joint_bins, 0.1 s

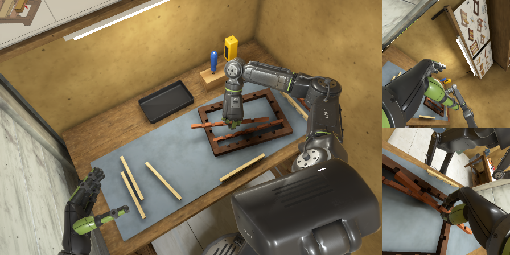R joints 41 69 -46 86 107 -96 -126, 378 -398 96, 18 7 -98, -69 72 -8, 7, tips 15 36 124, 23 58 125, 6 58 125, -10 43 56, -22 41 51. L joints 36 14 15 129 86 -86 84, 387 106 479, -20 -98 8, -97 21 10, 96, tips 15 12 123, 21 -106 124, 4 -106 125, -13 -107 122, -28 -104 102. Torso joints 458. Base. Camera 95 140 1078, 35 -37 -86, -80 -60 -6

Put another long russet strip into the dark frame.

129 125 127 112 126 115 106 0 128 128 128 128 128 128 128 128 128 128 128 128 128 128 128 128 128 128 128 128 128 128 255 128 128 128 128 128 128 128 128 128 128 128 128 128 128 128 128 128 128 128
